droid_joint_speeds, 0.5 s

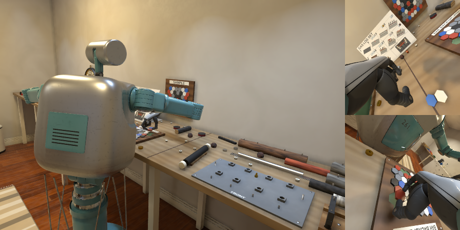R joints 84 48 -74 103 114 -80 -71, 438 -154 45, -2 3 -100, -53 85 4, 16, tips 17 25 107, 17 67 108, 6 44 63. L joints 77 69 -56 116 75 -63 16, 543 281 114, 4 -2 -100, -88 48 -4, 23, tips 16 -20 106, 16 -73 107, 7 -43 74. Torso joints 179. Base. Camera -766 -558 446, 95 20 -22, 22 -98 5

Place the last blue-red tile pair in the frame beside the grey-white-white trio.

[-0.04, -0.03, -0.02, -0.04, -0.03, 0.01, -0.04, 0.99, 0.000, 0.000, 0.000, 0.000, 0.000, 0.000, 0.000, 0.000, 0.000, 0.00, 0.00, 0.00, 0.00, 0.00, 0.00, 0.00, 0.76, 0.000, 0.000, 0.000, 0.000, 0.000, 0.000, 0.000, 0.000, 0.000, 0.000, 0.000, 0.000, 0.000]
